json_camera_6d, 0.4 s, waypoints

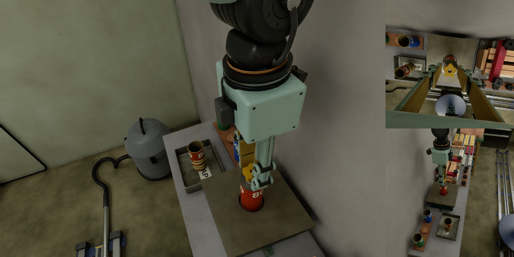R 129 88 474, 17 69 70, 26 66 -71, 49. Base. Camera 659, -17 -69 -70
{"arm": {"position": [0.129, 0.088, 0.474], "rotation": [0.952, -0.301, 0.064, 0.255, 0.656, -0.711], "gripper": 0.049}, "base": [0.000, 0.000, 0.000]}

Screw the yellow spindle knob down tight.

{"arm": {"position": [0.129, 0.087, 0.474], "rotation": [0.952, -0.300, 0.062, 0.254, 0.656, -0.710], "gripper": 0.032}, "base": [0.000, 0.000, 0.000]}
